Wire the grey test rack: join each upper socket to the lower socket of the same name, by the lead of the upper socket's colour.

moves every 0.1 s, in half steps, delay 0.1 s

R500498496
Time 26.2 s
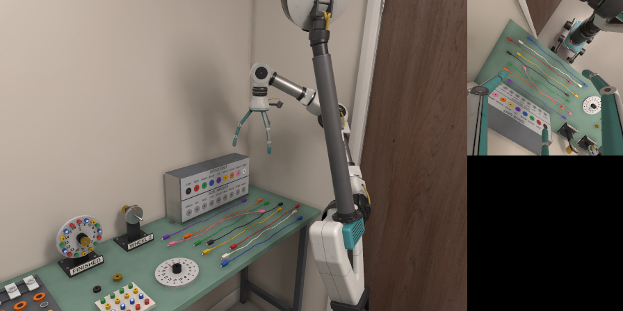C518 R526586557500600500440500420175t500404700i583548700m417548700e605556565

B500504500
B500513498
B500525497
B500537495
B501548494
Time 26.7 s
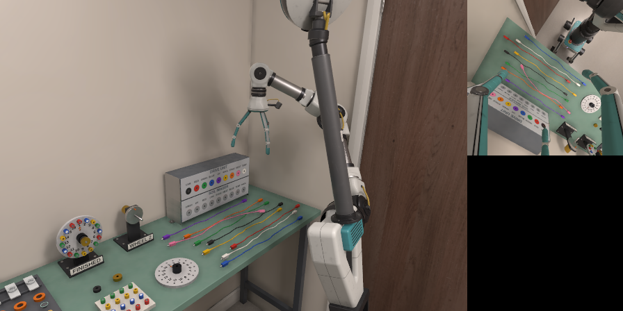C518 R523587553500600499439499420175t500404700i583548700m417548700e601556560

B501556493
B500560493
B500562492
B501562492
B501559493
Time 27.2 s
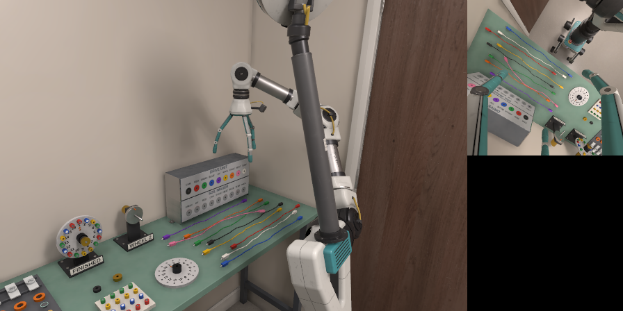C518 R505586527500600500437500422175t500404700i583548700m417548700e585556536

B501554494
R507498503 B500546494
B500537495
B500526497
B500514498
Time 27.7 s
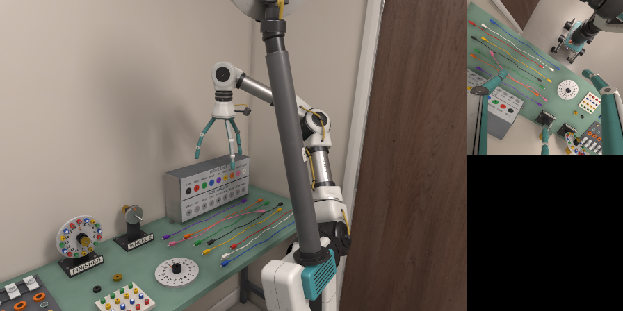C518 R490586508500600500435500424175t500404700i583548700m417548700e571557513

hold
hold
hold
hold
hold
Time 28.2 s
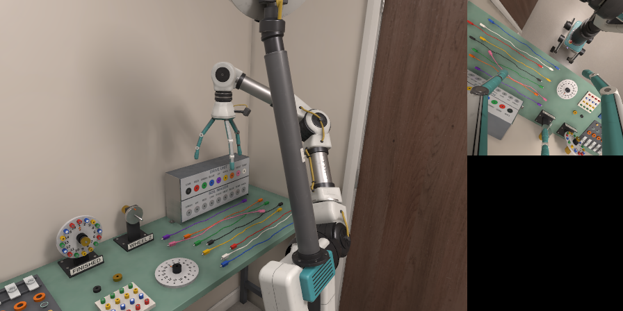C518 R492586510500600500435499424175t500404700i583548700m417548700e570557513

hold
hold
hold
hold
hold
R502494496
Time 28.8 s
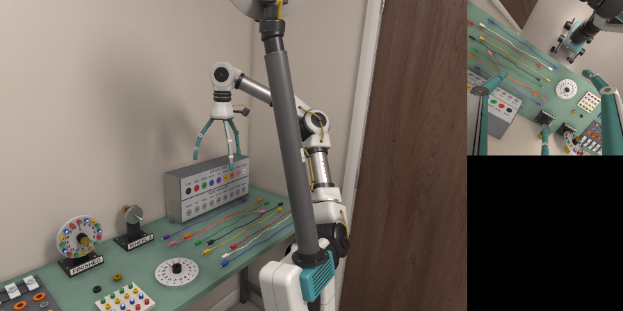C518 R491586509500600500435500424175t500404700i583548700m417548700e569556512

R503486495e502494501
R503474493502500501500e504482495
R504462491e506468492
R504450491e506456487
R503440493e504448486
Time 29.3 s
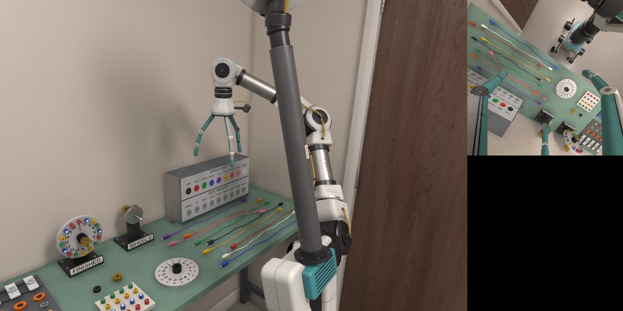C518 R491581508500600500435500424175t500404700i583548700m417548700e570551510

R503430495e499444484
R502426496e499442484
R502430496e499442484
R500432496e499442484
R499436497e500442485
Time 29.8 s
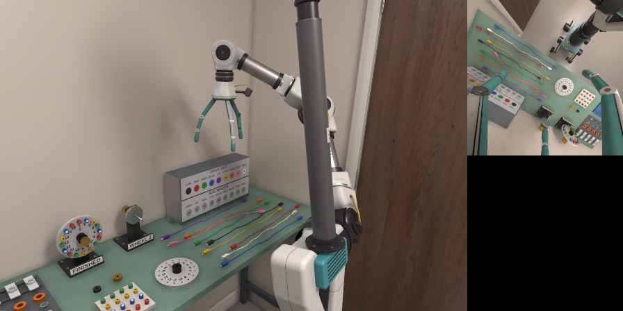C518 R492569508500600500435500424175t500404700i583548700m417548700e570542507

R499438497e500444487
R499440497e499444488
R499438497e499444488
R499438497e499444488
R499442497e500446491
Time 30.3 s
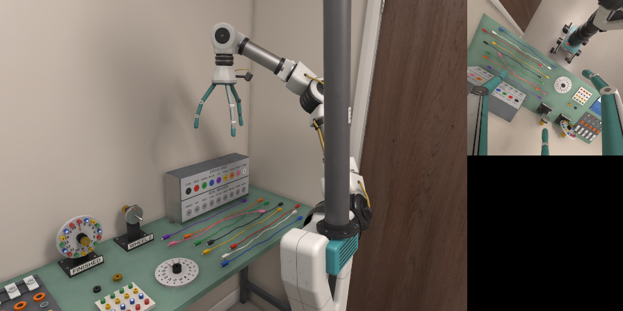C518 R492556508500600500435500424175t500404700i583548700m417548700e570529503

R498442499e499448493
R498442499e499446493
R496442498e499446493
R497442497e499446493
R497444497e500446496
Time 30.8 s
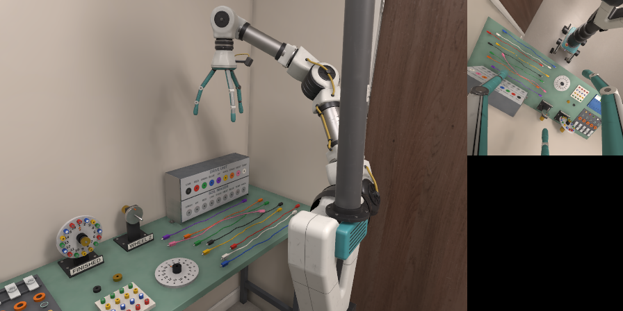C518 R491545508500600500435500424175t500404700i583548700m417548700e569518501

R498442499e498446495
R499444497e500446496
R499444497e497448497
R499446497500500500500e499450497
R499446497e498450499
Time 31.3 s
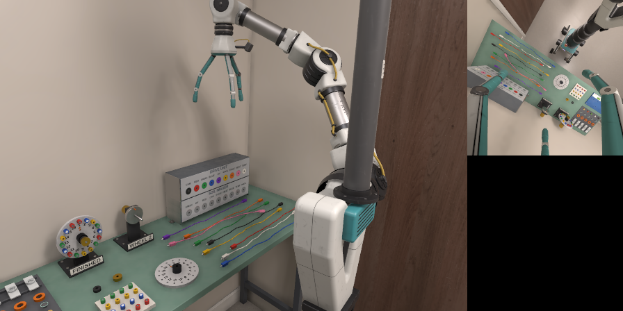C518 R491534508500600500435500424175t500404700i583548700m417548700e569506499

R499450497e500450500
R499456497e503452503
R497468497e504462506
Re502476505
R499490497
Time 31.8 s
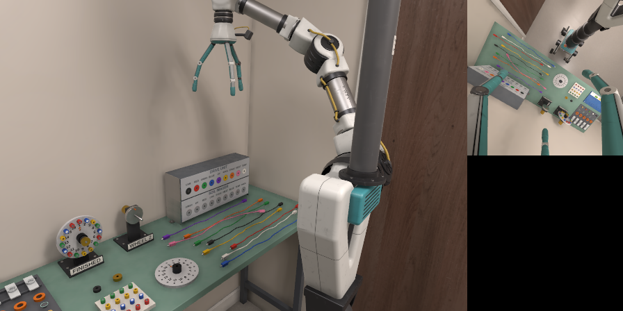C518 R491526509500600500435500424175t500404700i583548700m417548700e569496498

hold
hold
R502494496500500500500t500504500i496498500m504498500
Rt500507500i493496501m507496501
R500496496t500526506i476486506m524486506
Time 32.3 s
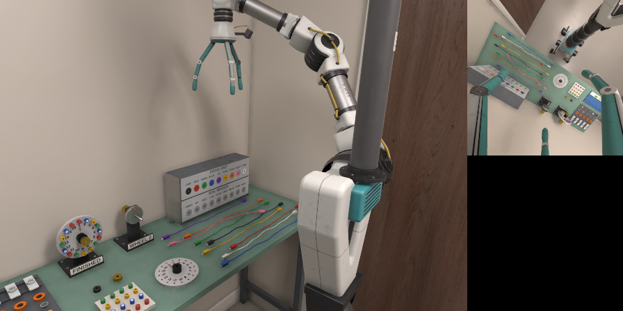C518 R491525509500600500435500424170t500408700i579546700m421546700e569495498

Rt500527506i476486506m524486506
Rt500527504i476486504m524486504
Rt500527502i476486502m524486502
Rt500527500i476486500m524486500
Rt500525499i476486499m524486499
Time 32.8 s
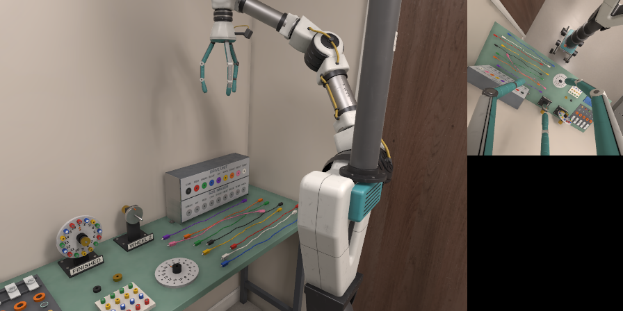C518 R491525509500600500435500424092t500448706i545526706m455526706e569495498

Rt500517497i477487497m523487497
Rt500512496i481489496m519489496
Rt500510496i486492495m514492495
Rt500508496i491495496m509495496
Rt500505498
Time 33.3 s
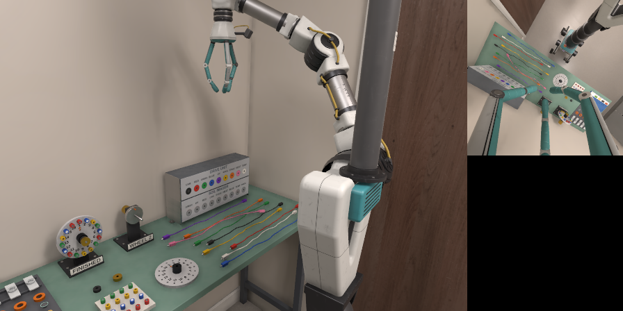C518 R491525509500600500435500424026t500474701i514508701m486508701e569495498

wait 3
R501496494
R501496489
hold
hold
R501496494
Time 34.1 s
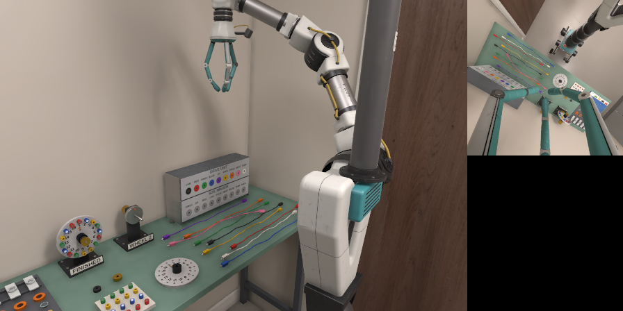C518 R491525508500600500435500424019t500478700i511507700m489507700e569495498

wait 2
R488510503498494504500
R472528513498488508500
R448554527495478515500
R430574538494470522500
R419588542495464526500
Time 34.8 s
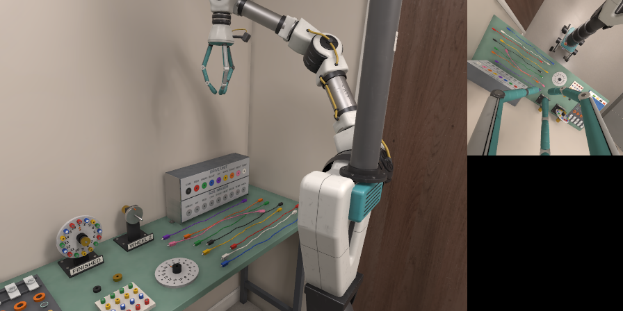C518 R485530511495600498442496419019t500478700i511507700m489507700e568499503

R415594540496462529500
R414598538497462531500
R416602534497462531500e500566557
R418606530498462532500
R419608529500462533500
